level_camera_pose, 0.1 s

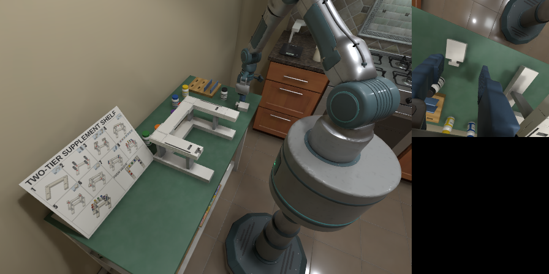R 232 716 987, 0 100 0, -35 0 -94, 68. Base. Camera 844, 3 72 69, 100 -4 0
R558679497500600500465500406068 B500500500

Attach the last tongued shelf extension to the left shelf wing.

R562688506500600500466500406068
